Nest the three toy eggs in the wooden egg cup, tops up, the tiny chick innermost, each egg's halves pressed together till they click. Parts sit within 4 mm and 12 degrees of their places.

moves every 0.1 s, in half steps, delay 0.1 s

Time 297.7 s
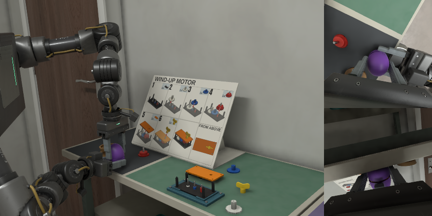C513 R454612539556517581418500557059e421601420 L453607537500600500443500418058e447509590

L500490500
L501492501
hold
hold
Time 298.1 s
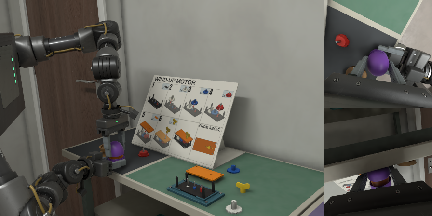C513 R454612539556517581418500557059e421601420 L453605537500600500443500418058e446507591

hold
R499502499500500500517 L500488500
L497472503500502500500
L490456518500504500500
R499498501 L481450540500504500500
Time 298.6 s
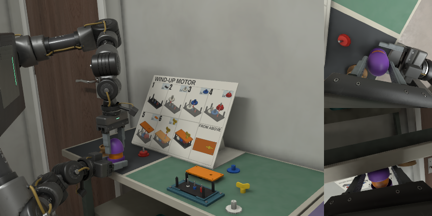C513 R454613539556517581418500557076e421601420 L453602538500600500442500418058e446505591

L467468571500504500500
R499498501 L456490597500506500500e467484591
R494498492 L449506609499506501500e459494599
R486496478 L447508614500506503500
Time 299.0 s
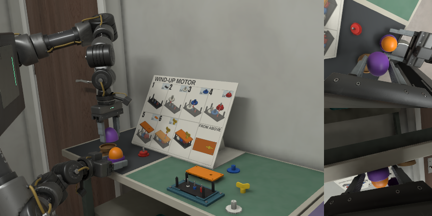C513 R454612539556517581418500557076e421601420 L446597553501600500439500420058e441500604

R470492456 L446508609501506501500
R463486435500500500490 L447506608501506501500
R487486422 L447508608500506500500
R520490416e513454418 L447508611500506500500
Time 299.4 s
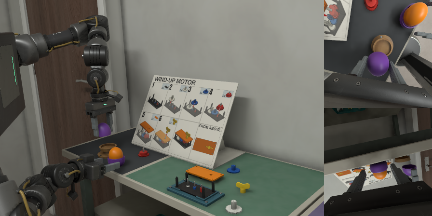C513 R448611529556517581418500557065e417600412 L436598575500600500436500423058e430500625

R552494425e535442425 L449512609500506500500
R563498436 L453518605501506501500
R553500454 L461544582501506501500e427534566
R534500471 L474568553501506499500
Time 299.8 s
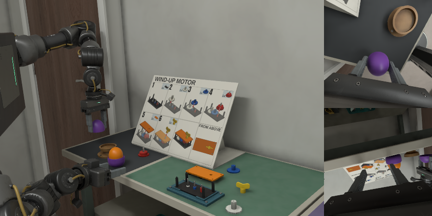C513 R457610515556517581418500557066e421590397 L426601596500600499433499426058e412504646

R517498486 L488572524501504499500
L497556509
L501538501
L500524500500500500514
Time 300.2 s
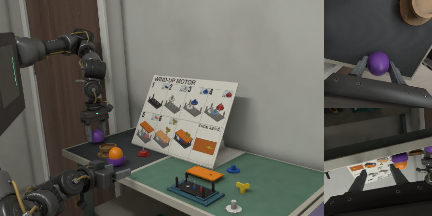C513 R461609512556517581418500557066e423586394 L424614601500600500431500427058e407514651

L499512499500500500511
hold
hold
L500498500
